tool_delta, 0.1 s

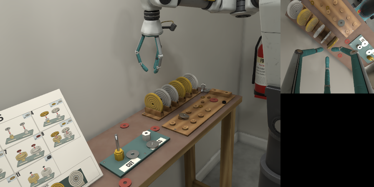R 18 312 974, -7 99 10, -53 5 -85, 34, tips 0 -23 200, 20 12 199, -20 12 199. Base. Camera 515, -4 39 92, 99 10 0

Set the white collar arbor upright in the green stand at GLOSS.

R512421508501497532500t500500500i500500500m499501500
